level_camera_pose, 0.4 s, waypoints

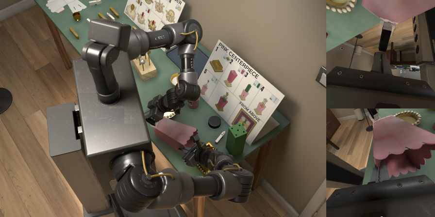R -5 1520 821, -62 56 54, 66 0 75, 2. L -170 1430 951, -70 71 8, -17 -6 -98, 4. Base. Camera 1565, -5 82 57, 100 6 0
R499880455438556554566500575002 L457858488430571508483494402004 B500500500

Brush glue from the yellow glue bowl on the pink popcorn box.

R498880456437556554565500576000 L460858486431573506483492402000
